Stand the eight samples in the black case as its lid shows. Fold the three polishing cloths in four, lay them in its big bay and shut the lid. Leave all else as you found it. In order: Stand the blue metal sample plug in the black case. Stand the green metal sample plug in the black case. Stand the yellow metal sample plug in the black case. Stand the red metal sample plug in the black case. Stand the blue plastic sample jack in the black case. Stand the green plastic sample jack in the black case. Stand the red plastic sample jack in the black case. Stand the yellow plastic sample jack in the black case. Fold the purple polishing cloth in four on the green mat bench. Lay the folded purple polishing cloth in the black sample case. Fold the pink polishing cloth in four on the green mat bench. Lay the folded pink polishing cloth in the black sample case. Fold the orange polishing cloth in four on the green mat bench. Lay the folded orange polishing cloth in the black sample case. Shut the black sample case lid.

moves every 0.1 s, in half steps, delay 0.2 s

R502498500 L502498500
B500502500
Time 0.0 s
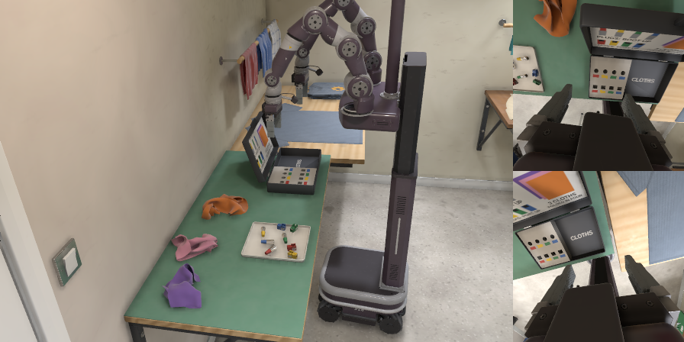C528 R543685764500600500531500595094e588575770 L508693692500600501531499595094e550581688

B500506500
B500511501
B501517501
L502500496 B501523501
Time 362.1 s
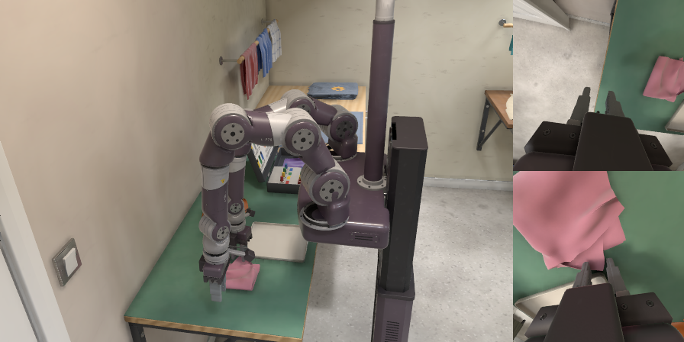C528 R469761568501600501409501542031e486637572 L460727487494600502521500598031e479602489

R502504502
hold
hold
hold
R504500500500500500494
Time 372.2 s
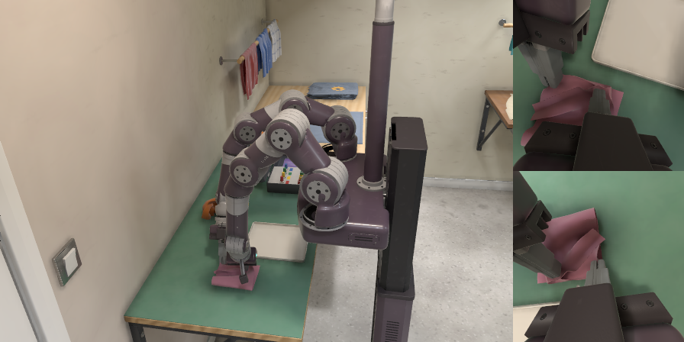C528 R454760561490585449402501519001e485646591 L477761557505585552599501489000e488644520

L526500499
L514500500500504498500
hold
hold
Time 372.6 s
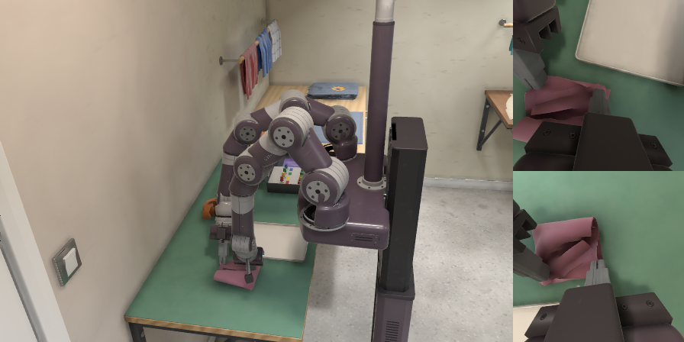C528 R454760561490585449402501519001e485646591 L482761556507586551599501485000e490644520

hold
R502498500500500500512
hold
hold
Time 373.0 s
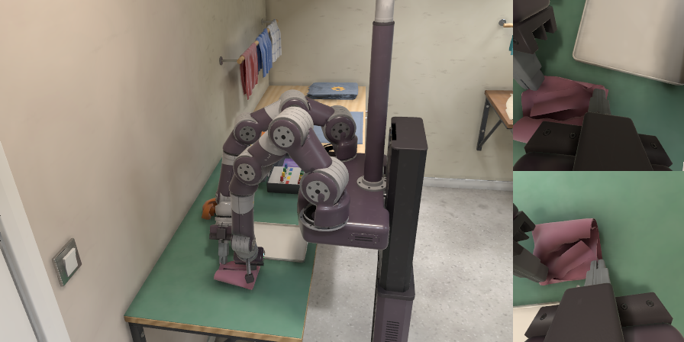C528 R454760561490585449402501519001e485646591 L482761556508586551599500484000e490644520

hold
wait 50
R505486505502500500500
R506472513504500500500
R507456523508500497500
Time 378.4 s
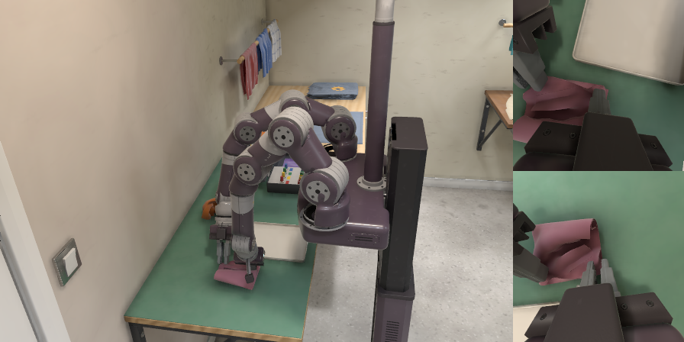C528 R454760561491585449402501519013e485645591 L482761556508586551599500484000e490644520

R508446531510500497500
R508444533512500497500
R509452529512498497500
R506472517
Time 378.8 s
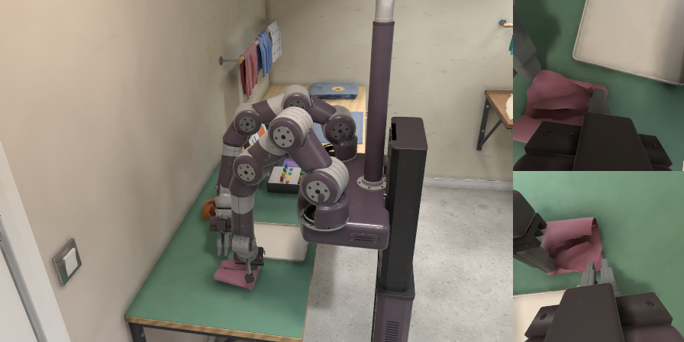C528 R455750566491588454402501520013e486634593 L482761556508586551599500484000e490644520

hold
R502498502500500500500
R502498500
hold
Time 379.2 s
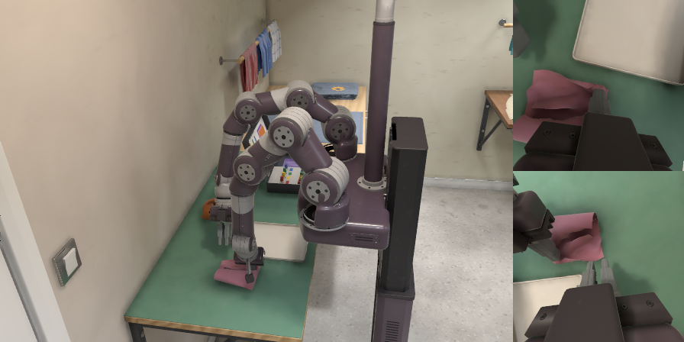C528 R456746569493590457402501519013e486630594 L482761556508586551599500484000e490644520

hold
hold
L502490500
L502478500498498502500
L499464494494496503500
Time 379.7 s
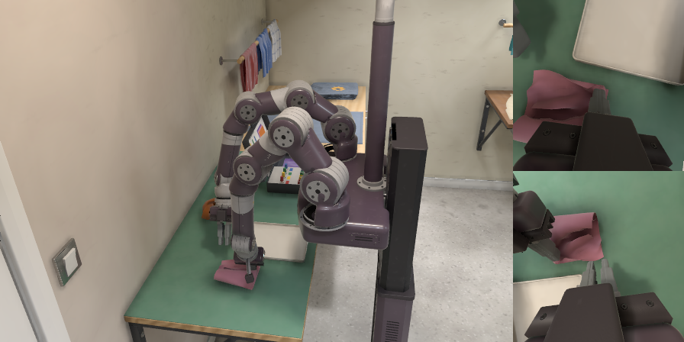C528 R456746569493590457402501519013e487630594 L482760556508586551599501484000e490643520

L496454486492496501500
L489448473486494502500
L479444462478492503500
L474444451472492503500
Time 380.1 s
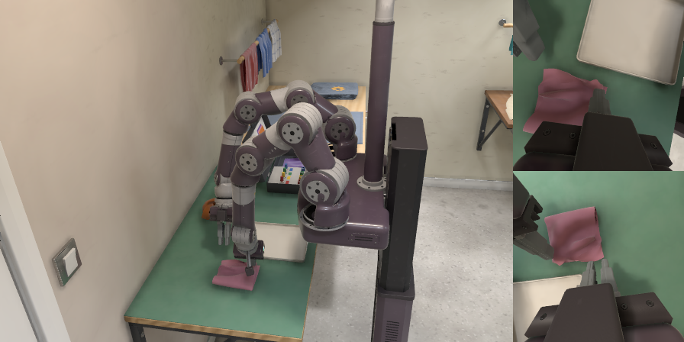C528 R456745569493590457402501519013e487630594 L481751553505589546599501487000e492633519

L471446441470492504500
L466452436470492502500
L464458434470492502500
L469468441474494501500
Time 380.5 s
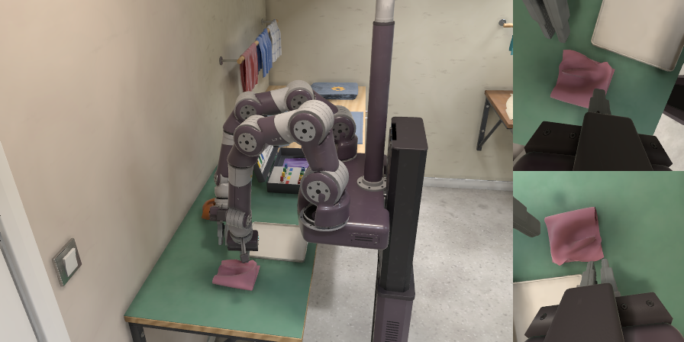C528 R456745569493590457402501519013e486630594 L475740542501596528600501493000e490618518

L479478456480496500500
L489488475
hold
hold
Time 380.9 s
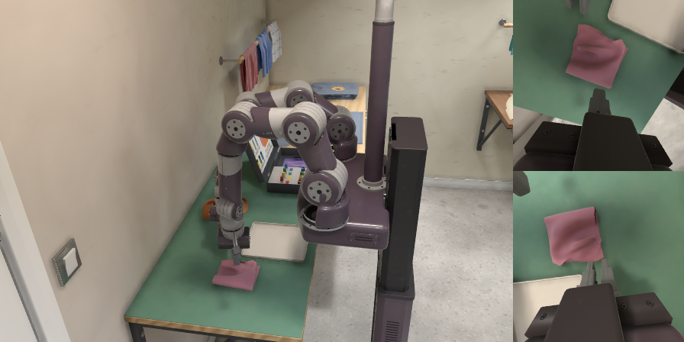C528 R456746569493590457402501519013e487630594 L470735532500599515600501496000e484611518

hold
hold
R502508480
R501518458
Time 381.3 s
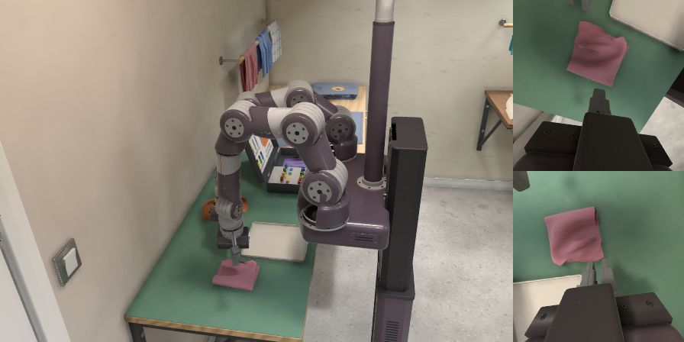C528 R456745569493590457402501519013e487630594 L470735532500599515600501496000e484611518

R500526436
R499532428
R501536437
R503536457
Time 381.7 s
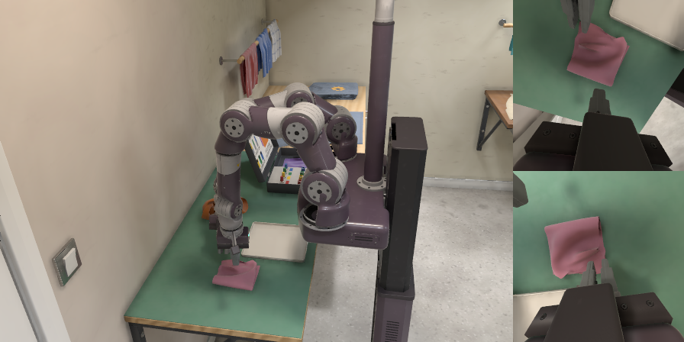C528 R456751557493590457402501519013e486635585 L470735532500599515600500496000e484611518

R503534477
R503530490
R502524498
R502516500
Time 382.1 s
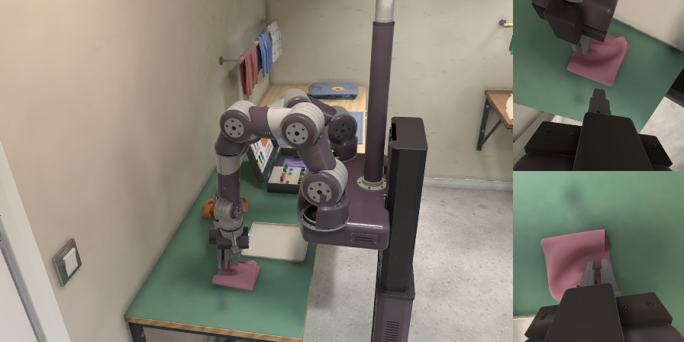C528 R456758551493590457402501519013e486642580 L470735532500599515600501496000e484611518

R504512502500500500497
R502512502500500500509
R500506500
hold
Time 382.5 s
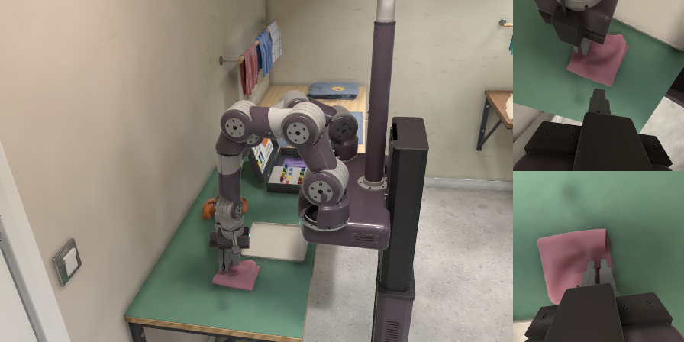C528 R456760551493590457402501519012e486645580 L470735532500599515600501496000e483611518

hold
hold
R501502506502502500500
R501502512
R504502520500502500500
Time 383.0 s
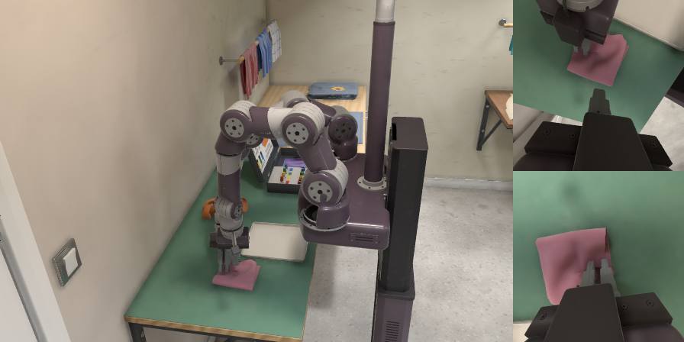C528 R456760551493590457402501519012e486644580 L470735532500599515600501496000e484611518

R505500524500504500500
R507500525
R507500523500504500500
R506500519
